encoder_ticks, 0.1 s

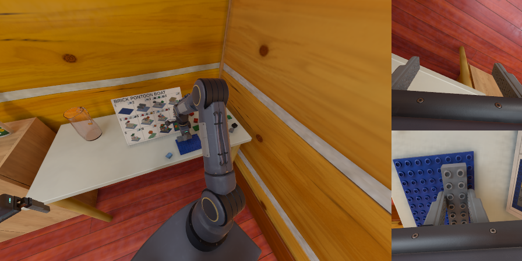R joints 9 36 -15 91 -14 47 100, 486 -372 791, 0 0 -100, 93 -37 0, 30. L joints -10 16 -17 95 -17 68 0, 441 299 952, 0 0 -100, 0 100 0, 110. Torso joints 429. Base. Camera 31 -54 1442, 50 -46 -73, -68 -74 0
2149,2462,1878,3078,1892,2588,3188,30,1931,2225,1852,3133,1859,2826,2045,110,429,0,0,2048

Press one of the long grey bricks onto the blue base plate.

2159,2469,1877,3083,1891,2574,3177,1,1930,2224,1852,3133,1859,2826,2045,110,429,0,0,2048
